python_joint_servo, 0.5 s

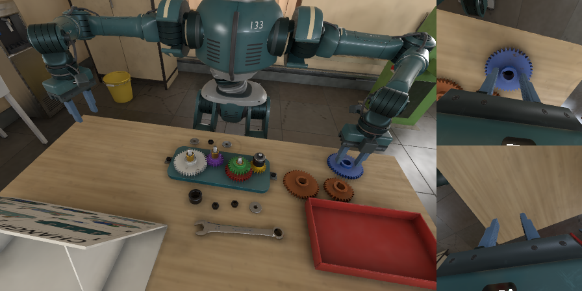R joints 88 85 -78 113 -86 99 -47, 365 -410 121, -1 0 -100, 97 -25 -1, 46. L joints 70 91 -80 123 -95 83 -149, 325 395 28, -1 0 -100, 3 100 0, 46. Torso joints 355. Base. Camera 822 56 502, -71 -10 -69, -16 99 3
right.servo_j([1.530, 1.481, -1.369, 1.981, -1.506, 1.726, -0.814])
right.gripper.move(0.046)
left.servo_j([1.228, 1.583, -1.388, 2.153, -1.655, 1.444, -2.595])
left.gripper.move(0.046)
torso.move(0.355)
base.move(0.000, 0.000, 0.000)

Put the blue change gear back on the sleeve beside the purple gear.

left.servo_j([1.217, 1.580, -1.396, 2.149, -1.666, 1.428, -2.594])
left.gripper.move(0.025)
